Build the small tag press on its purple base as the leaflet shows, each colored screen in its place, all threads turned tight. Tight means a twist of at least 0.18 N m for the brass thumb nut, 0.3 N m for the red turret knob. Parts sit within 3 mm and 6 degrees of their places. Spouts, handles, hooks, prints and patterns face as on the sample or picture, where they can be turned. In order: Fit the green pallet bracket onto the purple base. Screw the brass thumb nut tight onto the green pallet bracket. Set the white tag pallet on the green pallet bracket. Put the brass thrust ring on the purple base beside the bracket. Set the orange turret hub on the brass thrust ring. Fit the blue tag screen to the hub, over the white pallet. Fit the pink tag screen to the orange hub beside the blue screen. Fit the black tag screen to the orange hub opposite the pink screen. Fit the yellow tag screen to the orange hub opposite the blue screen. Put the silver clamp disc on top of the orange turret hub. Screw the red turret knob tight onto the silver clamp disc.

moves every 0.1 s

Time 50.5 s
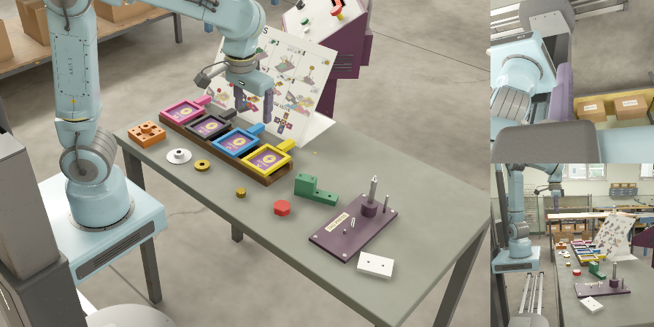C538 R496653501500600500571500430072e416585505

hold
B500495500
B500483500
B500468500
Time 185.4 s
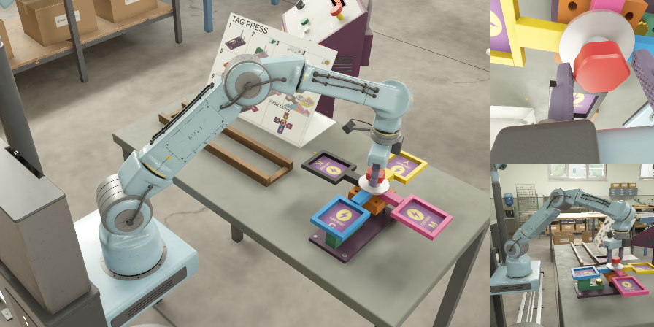C538 R580704509500600499471499404052e500639508

R488499503499446500500
R488500500500446501500
R488500497500445501500
R490500494500446500500
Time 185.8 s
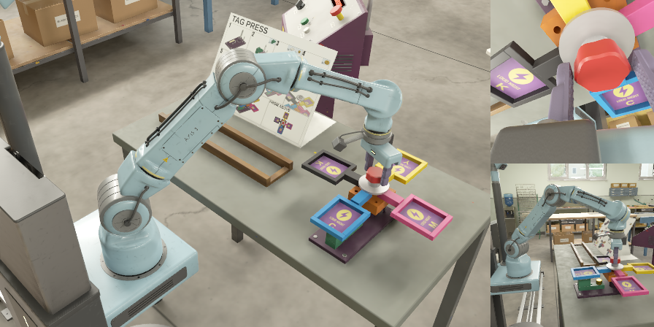C538 R575704508500600499551499414052e496633502

R491499493500446500500
R492499491500446500500
R494500490500447500500
R497500488500448500500
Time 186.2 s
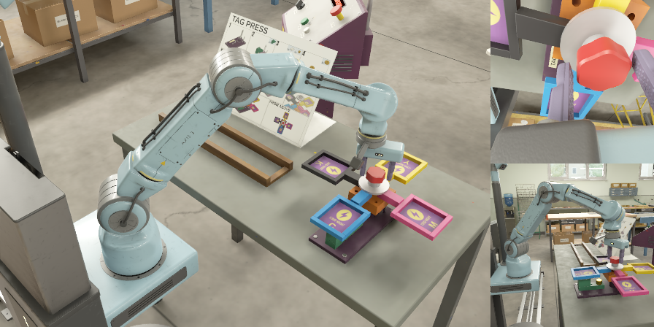C538 R571703504501600499598499479052e493630494

R500500488499449500481
R501500492499462501500
R502500497500483501500
R501500501
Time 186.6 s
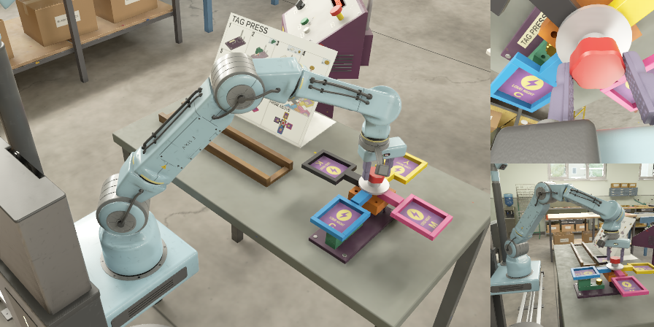C538 R572703501501600499597500523043e494630489

hold
hold
R499500506501522500500
R499501510501545500500
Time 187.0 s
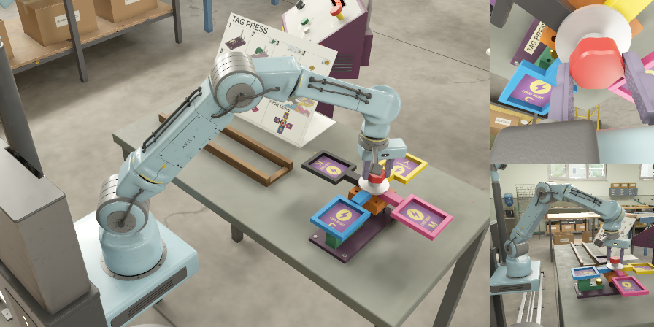C538 R572703502500600499600500500043e494630490

R501501512501552500500
R503501511501552500500
R506501511501554499500
R508501510501555499500
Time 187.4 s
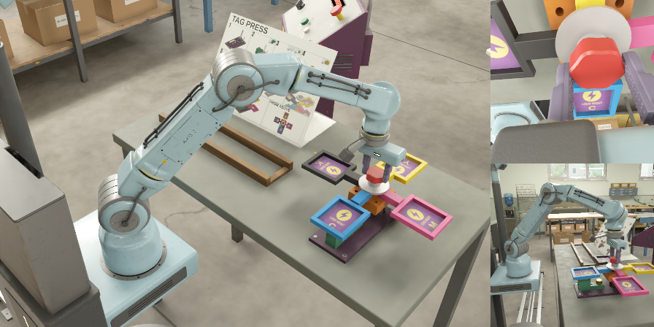C538 R574703506499600499570500428043e495631498

R510501508501556499500
R511501506501555499500
R512501503500555499500
R513501501500555499500
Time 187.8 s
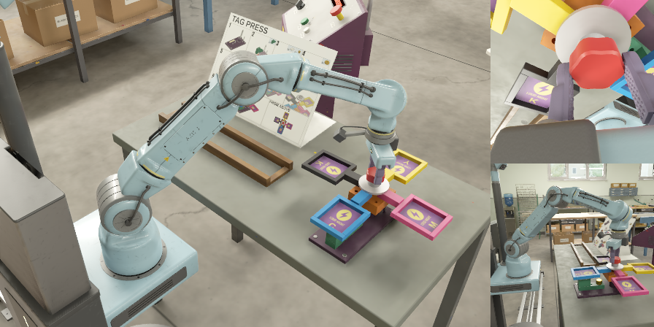C538 R577703508499600499494499400043e497636505

R513501498500556498500
R512501496500557498500
R511501493500556499500
R509501491499555499500
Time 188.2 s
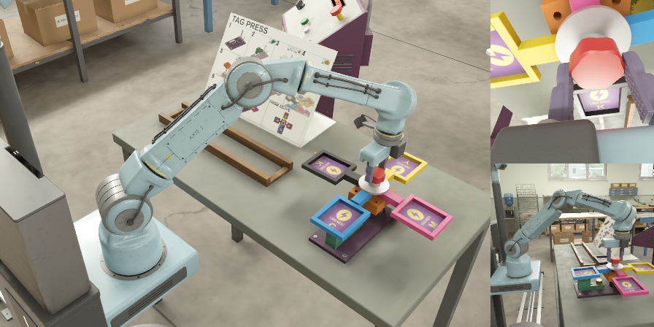C538 R582703506499600500421499439043e501641510

R507501490499555499500
R505501488499555499500
R502501488499555499500
R500501487499555499500e501508515
